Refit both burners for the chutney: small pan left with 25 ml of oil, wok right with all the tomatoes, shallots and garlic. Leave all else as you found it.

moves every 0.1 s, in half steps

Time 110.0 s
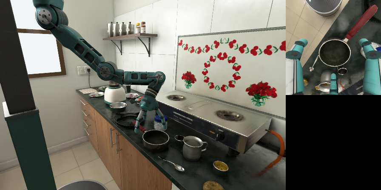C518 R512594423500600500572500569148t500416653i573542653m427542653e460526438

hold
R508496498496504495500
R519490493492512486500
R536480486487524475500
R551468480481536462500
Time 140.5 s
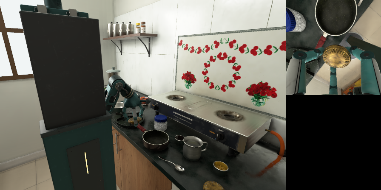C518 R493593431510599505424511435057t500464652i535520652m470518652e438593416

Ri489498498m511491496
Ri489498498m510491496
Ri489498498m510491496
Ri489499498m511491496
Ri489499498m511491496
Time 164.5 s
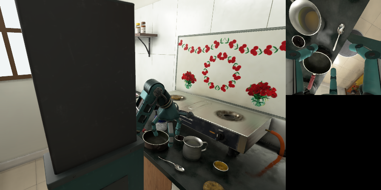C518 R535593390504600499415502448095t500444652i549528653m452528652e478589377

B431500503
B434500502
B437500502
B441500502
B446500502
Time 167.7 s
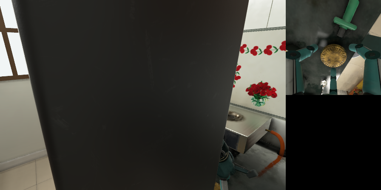C518 R568619349500600500411500455094t500445652i548528653m452528652e496594330

R503500497t500512500i490494500m511494500
Rt500511500i490494500m510494500
Rt500503500i496498500m504498500
Rt500505499i492496499m508496499
Rt500508498i489494497m512493497
Rt500509498
Rt500511498i487493497m514492497
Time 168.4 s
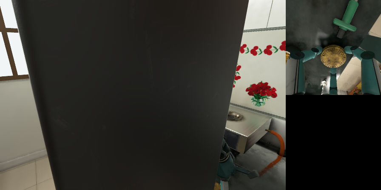C518 R568619349500600500411500455068t500458652i536521652m463521652e496594330

hold
R500494500
R501472502
R504446505499496498500
R513424524499490496500
R527414545498484494500
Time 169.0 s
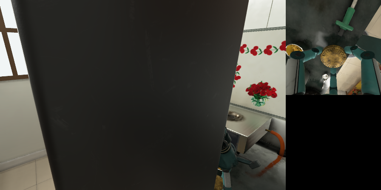C518 R569609351502600500412501452067t500458652i536521652m463521652e502592332

R538424564498482494500
R545436575500482494500
R547440581502482493500
R547442581502484493500
R547442581502486493500
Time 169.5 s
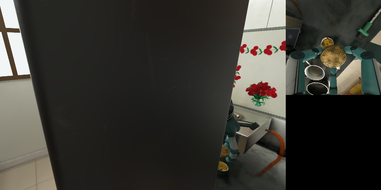C518 R581591370508600500421506439067t500458652i536521652m463521652e521583343

R549442580504488493500
R549442582505488495500
R549442580507488494500
R549442580507490494500
R549444582507490494500
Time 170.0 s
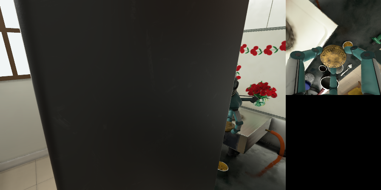C518 R595576393512599505429512431067t500458652i536521652m463521652e534568356

R550450584507490494500
R552456585507488494500
R553466589504486493500
R554476591504484491500
R553488587504484491500m513491496
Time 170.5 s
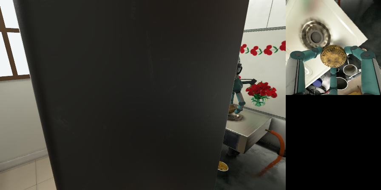C518 R609566416516598510439518423067t500458652i536521652m463521652e543549368

R548496578504486493500m513491496
R538500562505490495500m513491496
R529502544505494495500m513491497
R518504526503496495500m513491497
R511504516m513491497
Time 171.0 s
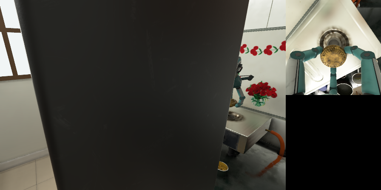C518 R618566432519597513446521419067t500458652i536521652m463521652e546533374

R506502507501498498500m513491497
Rm513491496
Rm513491496
Rm513491496
R499502498m513491497
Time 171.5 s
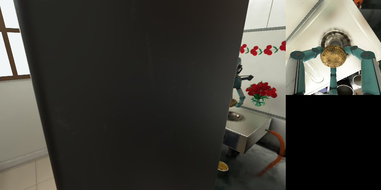C518 R619566433520597514447522418067t500458652i536521652m464521652e546532374

R506522498m513491497
R513544501m513491497
R515558502m513491497
R515558500m513490496
R510548499m513490496
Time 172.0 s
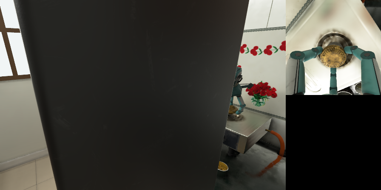C518 R622578433519597514447522418067t500458652i536521652m463521652e547531373

R506536498m513490496
R504522499m513490497
R502514499m513490497
Rm513490497
Rm513490497
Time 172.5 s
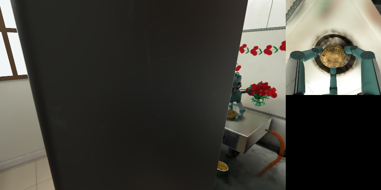C518 R623584433520597514447523418067t500458652i536521652m463521652e547528373

Rm513490496
Ri489493497m513490496
R501504496t500508498i491495498m510492497
Rt500503500i497498500m503497500
Rt500499500i501500500m499500500
R501504498t500499500i501501500m499501500
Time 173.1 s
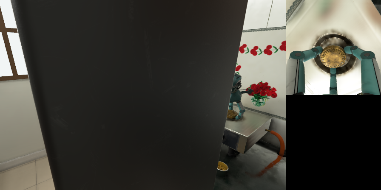C518 R623584433520597514447523418069t500457652i536521652m462522653e547529373

Rt500498500i502501500m499501500
Rt500498500i503502500m499501500
Rt500495500i506503500m496502500
Rt500490500i508505500m492505500
R498500501m491505500
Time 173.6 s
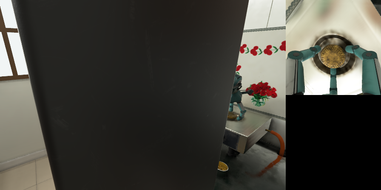C518 R623584433520597514447523418080t500451653i541524652m458524653e548528373

Rt500496500m493504500
Ri505503501m494504500
Rm493504500
Ri506503500
Ri506504500m492505499
Ri507504500
Rm491505499
R498500499i508505500m490506500
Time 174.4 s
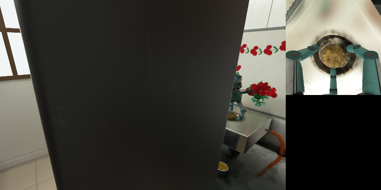C518 R623584433520597514447523418086t500447653i543525653m456525652e548528373

R499484498m490506500
R499466498i509505499m490506500
R499450498
R498446501i498499500m501499500
R500456500i495497500m506497500
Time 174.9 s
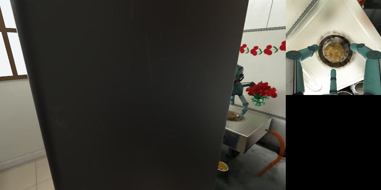C518 R623574433520597514447523418098t500447652i550529652m448530652e548528373

R500468500m507496500
R500478500
R500484500
R500492500
hold
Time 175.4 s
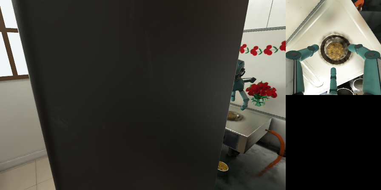C518 R623569433520597514447523418091t500447652i547527652m454527652e548526374

hold
R477500506500494500500t500497500i502501500m498501500
R450500514498488501500
R421502521498482501500
R404500528498478499500
